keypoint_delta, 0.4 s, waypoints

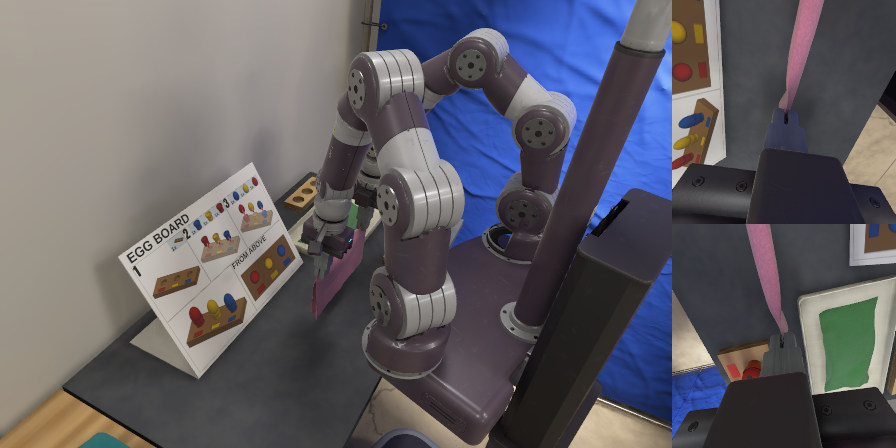R 103 698 956, -8 100 3, -88 -8 47, 2. L 7 697 780, -8 100 3, 88 9 -47, 2. Base. Camera 864, 3 59 81, 100 -5 0

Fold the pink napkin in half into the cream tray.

R528482587483500513476494517 L529481588474497518483494513 B500500500
